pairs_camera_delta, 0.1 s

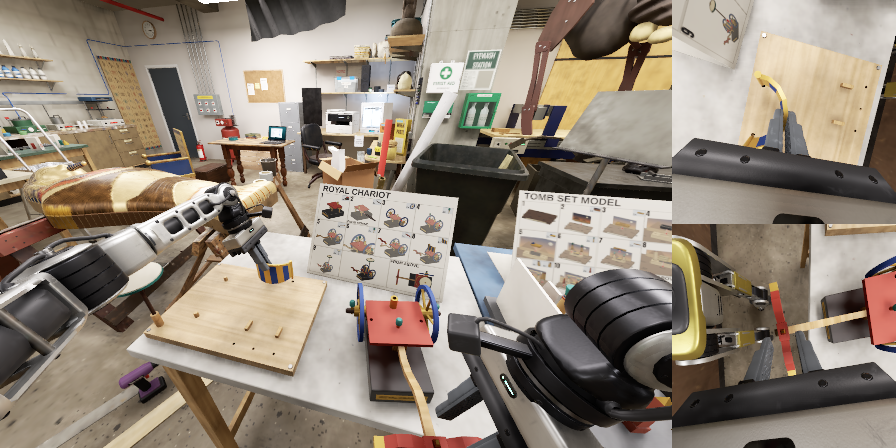R 136 237 253, -38 80 47, 3 -49 87, 32. L -194 112 616, 40 84 36, -22 47 -85, 5. Base. Camera 489, 0 -87 -49

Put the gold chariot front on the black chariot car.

R: position x=+23 y=-30 z=-2 rotation rx=+0.5 ry=+2.1 rz=+2.3 | L: position x=+16 y=-23 z=-26 rotation rx=-0.5 ry=+0.0 rz=-1.1 grip=-5 | base forward=+0 left=+0 turn_left=+0.0
